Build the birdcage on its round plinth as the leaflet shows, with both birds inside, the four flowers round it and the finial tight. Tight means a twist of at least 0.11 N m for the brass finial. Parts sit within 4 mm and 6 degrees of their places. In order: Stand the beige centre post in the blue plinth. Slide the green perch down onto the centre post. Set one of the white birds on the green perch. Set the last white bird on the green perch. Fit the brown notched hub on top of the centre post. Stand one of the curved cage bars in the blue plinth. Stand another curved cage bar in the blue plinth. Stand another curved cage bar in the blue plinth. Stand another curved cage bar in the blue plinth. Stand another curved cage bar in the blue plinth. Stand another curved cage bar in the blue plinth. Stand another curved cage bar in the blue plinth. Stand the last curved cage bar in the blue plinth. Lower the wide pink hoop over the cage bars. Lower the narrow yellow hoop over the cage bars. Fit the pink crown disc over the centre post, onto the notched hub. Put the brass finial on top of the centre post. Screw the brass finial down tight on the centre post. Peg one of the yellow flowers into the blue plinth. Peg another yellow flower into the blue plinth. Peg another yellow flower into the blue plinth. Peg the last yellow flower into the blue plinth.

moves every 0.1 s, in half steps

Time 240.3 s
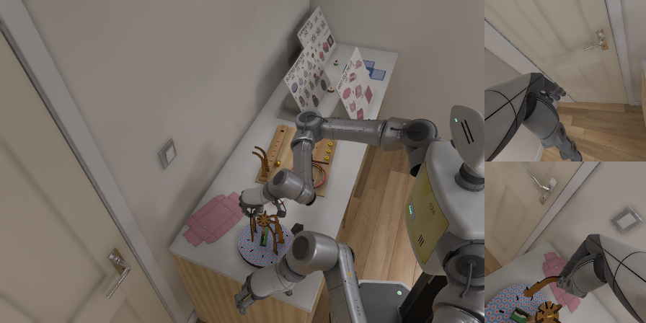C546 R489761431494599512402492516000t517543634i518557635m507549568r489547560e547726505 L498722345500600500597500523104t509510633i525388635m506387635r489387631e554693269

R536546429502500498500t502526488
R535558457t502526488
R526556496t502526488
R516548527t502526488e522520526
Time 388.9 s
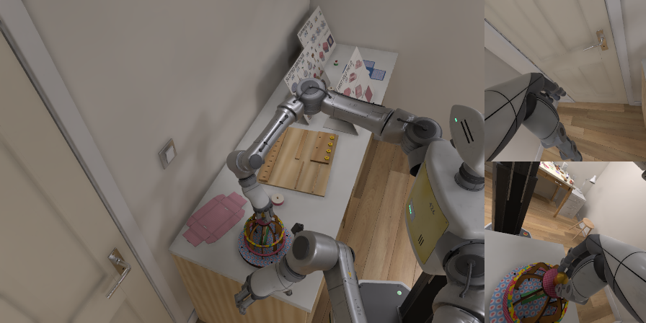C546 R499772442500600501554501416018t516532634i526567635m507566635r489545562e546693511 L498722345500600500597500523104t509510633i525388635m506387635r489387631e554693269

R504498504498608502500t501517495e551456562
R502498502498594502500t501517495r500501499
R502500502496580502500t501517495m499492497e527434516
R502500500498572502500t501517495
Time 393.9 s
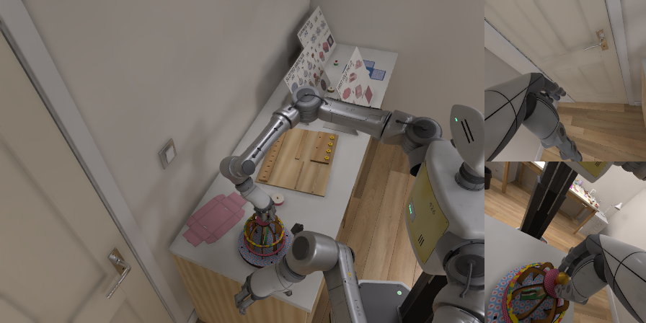C546 R499772442500600500579500439022t515531634i525570635m506570636r489544571e542696504 L498723345500600500597500523104t509510633i525388635m506387635r489387631e554692269

Rt500499500i500496500m501500500
Ri500495500
Rt501508498i500498499m500496498
Rt502519495i499494498m499490497r500500497
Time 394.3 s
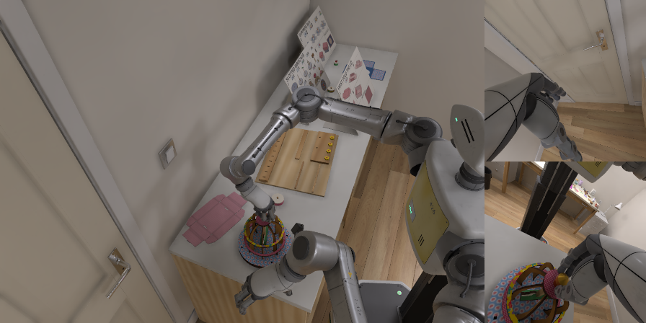C546 R499772442500600500579500439021t515530634i526566636m507569635r489544571e542696504 L498722345500600500597500523104t509510633i525388635m506387635r489387631e554692269

Rt502519495
R502498500500510500500t502520494i499492497m499490496r500500497
R502498502500544500500t502519494i499491497r500500497e516492527
R504498502500574500500t502519494m500489496r500500497
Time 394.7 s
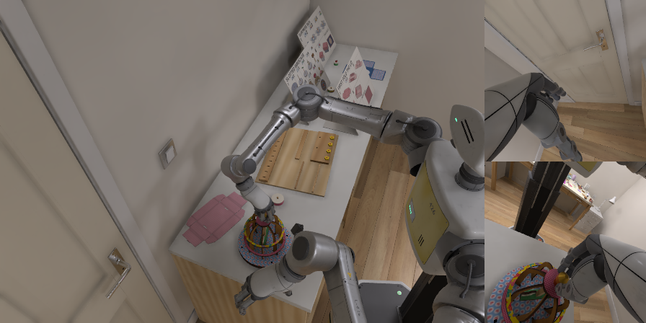C546 R499772441500600500569500428018t516533634i526567635m506567635r489544567e544695507 L498723345500600500597500523104t509510633i525388635m506387635r489387631e554693269

R504498504500586502500t502521493i498491497m500489496r500500497e541478559
R504498504500588502500t502524492i498489497m500488495r500501497e542464553
R504498502498590500500t502527490i497488496m499486494r500501497
R502498502498584502500t502527490r500501497e533448529
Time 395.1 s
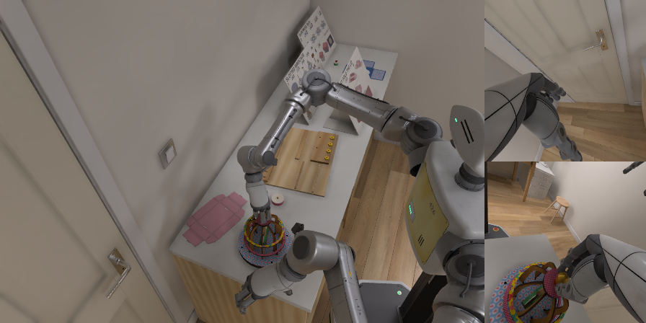C546 R499772442500600501510501400017t516533634i526566635m507567635r489545563e553687519 L498722345500600500597500523104t509510633i525388635m506387635r489387631e554693269

R502498502498568502500t502527490r500501497
R502498500498554502500t502527490
R502500500500550502500t502527490r500501499e500428474
R504498500498538502500t502527490e493432464
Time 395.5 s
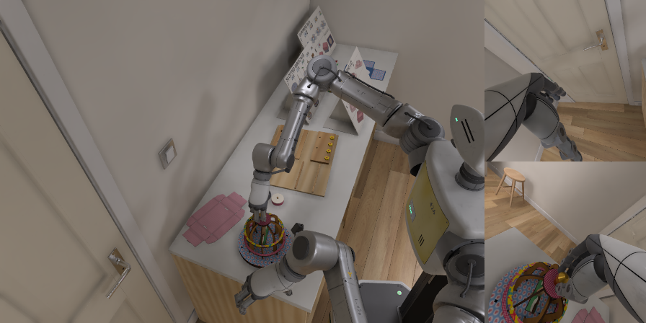C546 R498772442500600501465501406017t516533634i526566635m506567635r489546561e556673518 L498722345500600500597500523104t509510633i525388635m506387635r489387631e554693269

R506498500498518500500t502527490
Rt502527490
Rt502527490
Rt502527490
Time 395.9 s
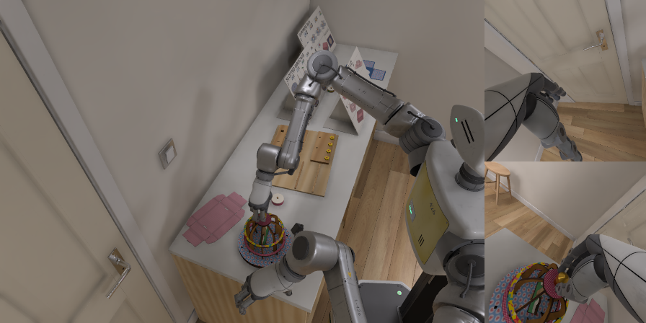C546 R499772442500600500458500409017t516533634i526566635m506567635r489546561e556668516 L498722345500600500597500523104t509510633i525388635m506387635r489387631e554693269

Rt502527490
Rt502527490
R502498502500512502500t502527490e500506502
R504498500500524500500t501527490
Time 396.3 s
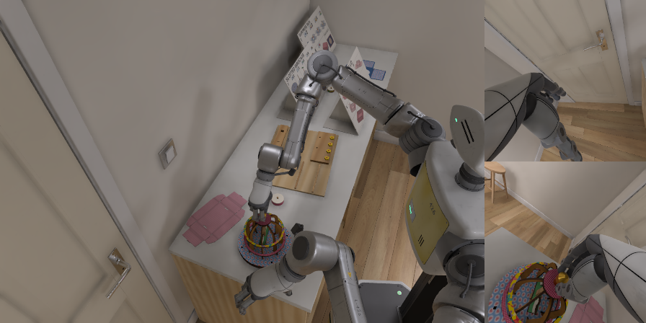C546 R499772442500600501453501412017t516533634i526566635m506567635r489546561e556668516 L498723345500600500597500523104t509510633i525388635m506387635r489387631e554693269

R506498498500530500500t501527490
R504498502500528500500t501527490
R500498504498516502500t501527490
R502498500498506502500t501527490
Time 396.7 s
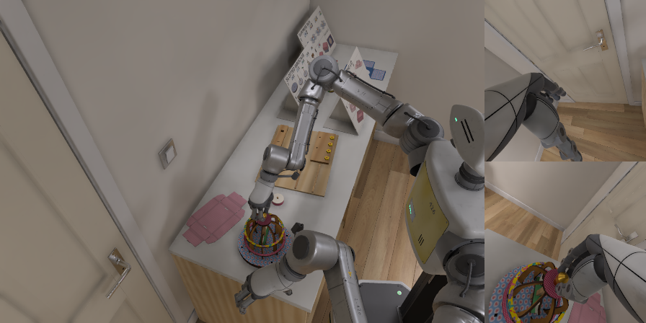C546 R499772442500600501441500419017t516533634i526566635m506567635r489546561e560678524 L498722345500600500597500523104t509510633i525388635m506387635r489387631e554693269

Rt501527490
Rt501527490
R502498500t501527490
Rt501523492i498489496m500488495
Rt500510497i499496498m500495498
Rt500499500i500501500m499500500
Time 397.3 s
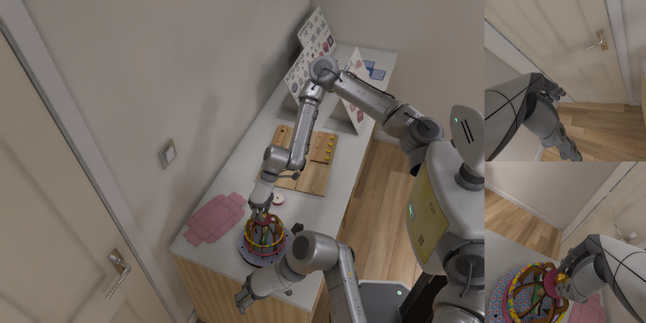C546 R499772442500600500441500419018t516533634i526566635m506567635r489546561e560679524 L498722345500600500597500523104t509510633i525388635m506387635r489387631e554693269

Rm500501500
Ri500501500
Rt500500499m500501500
Rt500499500i500502500m500502500
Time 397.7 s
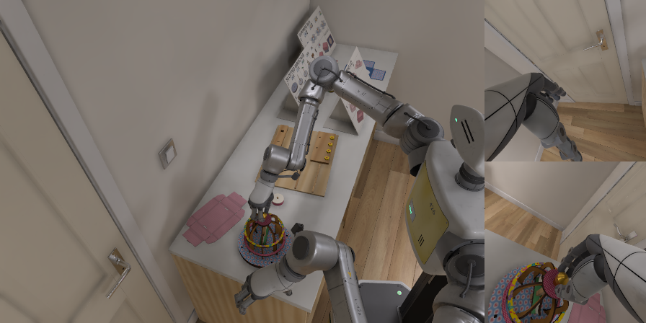C546 R499772442500600500440500420022t515531634i526569635m506569636r489546561e560679524 L498722345500600500597500523104t509510633i525388635m506387635r489387631e554693269

Rt499495500i499506500m500507500r500499502
Rt499493500i499508500m501508500r500499506
Rt499495500r500499506
Ri500503500r500499506
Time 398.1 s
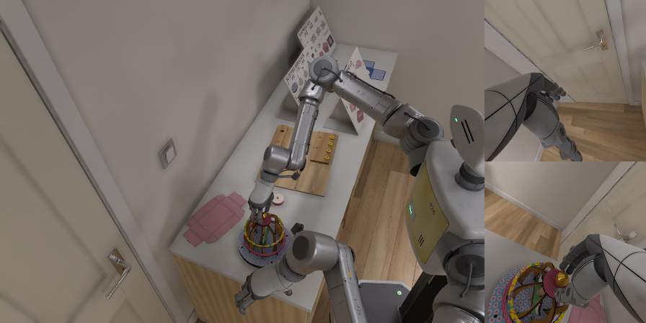C546 R499772442500600500440500420035t514525634i525576635m507576636r489545566e560679524 L498722345500600500597500523104t509510633i525388635m506387635r489387631e554693269

Rr500499505
Rr500499504
R502494500
R502488500
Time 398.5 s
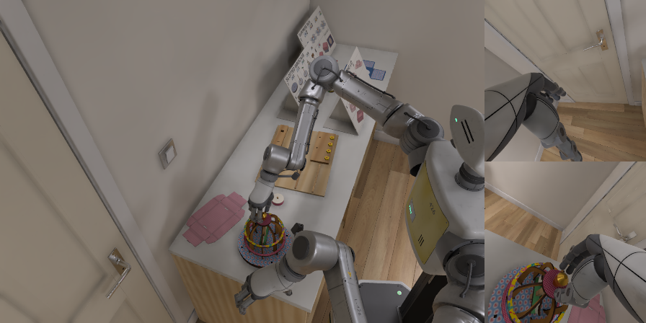C546 R499771442500600500440500420036t514524634i525577635m507577636r489544571e560679524 L498722345500600500597500523104t509510633i525388635m506387635r489387631e554693269

R504482500
R504478500
R502474500
R502470500
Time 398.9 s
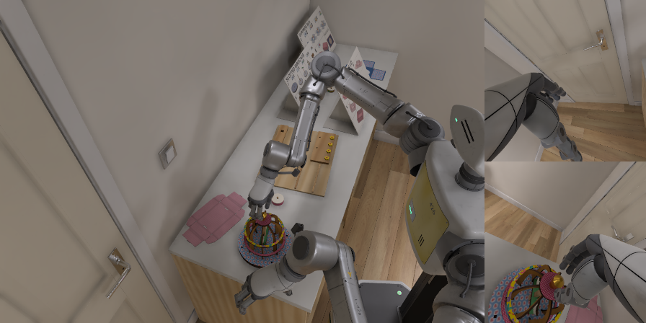C546 R499767442500600500440500420036t514524634i525577635m507577636r489544571e561675524 L498722345500600500597500523104t509510633i525388635m506387635r489387631e554693269

R502456500
R504442500t500501500m500498500
R504434500t501504500i500496500m500496500
R504434500t500505499i500498500m500497499e512438481
